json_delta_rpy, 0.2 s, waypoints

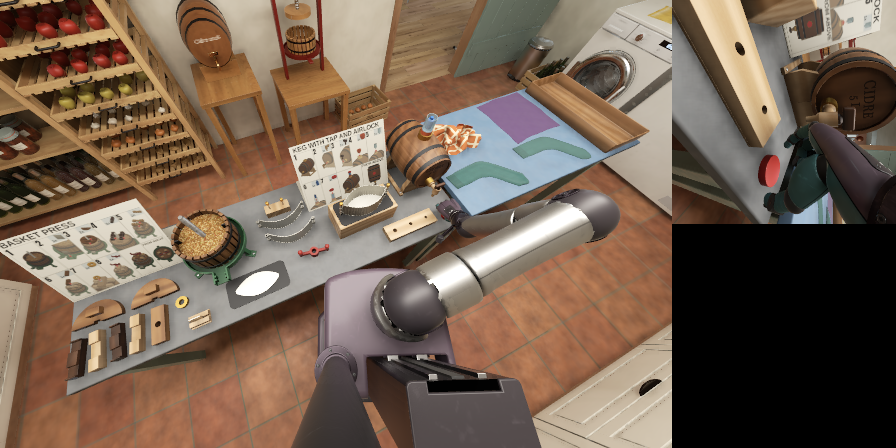R 482 -354 37, 29 -50 -81, 87 49 0, 49, tips 15 3 124, 15 90 126, 6 44 74, -9 40 66, -22 39 60. Base. Camera 4 150 912, 45 -1 -89, -2 -100 0

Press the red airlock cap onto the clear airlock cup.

{"arm": {"position": {"x": 6.6, "y": -9.9, "z": -18.0}, "grip": 0.44, "thumb": {"thumb_x": 0.0, "thumb_y": 6.0, "thumb_z": 0.0}, "index": {"index_x": 0.0, "index_y": -3.2, "index_z": 0.0}, "middle": {"middle_x": 0.0, "middle_y": -0.6, "middle_z": -0.1}, "ring": {"ring_x": 0.0, "ring_y": 0.0, "ring_z": 0.1}, "little": {"little_x": 0.1, "little_y": 0.0, "little_z": 0.1}}, "base": {"forward": 0.0, "left": 0.1, "turn_left": 0.0}}
